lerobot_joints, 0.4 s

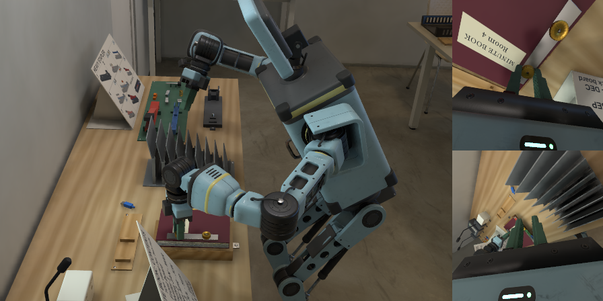R joints 123 42 -64 125 87 -89 -55, 457 -103 1066, 38 33 -86, -56 -66 -50, 18. L joints 103 54 -74 102 -99 95 57, 517 307 860, 0 1 -100, -19 98 0, 23. Torso joints 370. Base. Camera 633 1624 1916, -16 -85 -51, -99 16 4
{"right_j1.pos": 122.5, "right_j2.pos": 41.7, "right_j3.pos": -64.4, "right_j4.pos": 125.2, "right_j5.pos": 86.9, "right_j6.pos": -89.1, "right_j7.pos": -54.8, "right_grip.pos": 16, "left_j1.pos": 103.2, "left_j2.pos": 54.3, "left_j3.pos": -73.5, "left_j4.pos": 101.9, "left_j5.pos": -99.1, "left_j6.pos": 94.9, "left_j7.pos": 56.9, "left_grip.pos": 21, "t1.pos": 370.4, "forward.pos": 0.0, "left.pos": 0.0, "turn_left.pos": 0.0}

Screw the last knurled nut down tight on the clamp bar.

{"right_j1.pos": 122.6, "right_j2.pos": 41.7, "right_j3.pos": -64.4, "right_j4.pos": 125.2, "right_j5.pos": 86.9, "right_j6.pos": -89.1, "right_j7.pos": -54.8, "right_grip.pos": 16, "left_j1.pos": 104.6, "left_j2.pos": 54.7, "left_j3.pos": -75.4, "left_j4.pos": 102.0, "left_j5.pos": -98.4, "left_j6.pos": 93.8, "left_j7.pos": 6.6, "left_grip.pos": 0, "t1.pos": 370.3, "forward.pos": 0.1, "left.pos": 0.0, "turn_left.pos": 0.0}
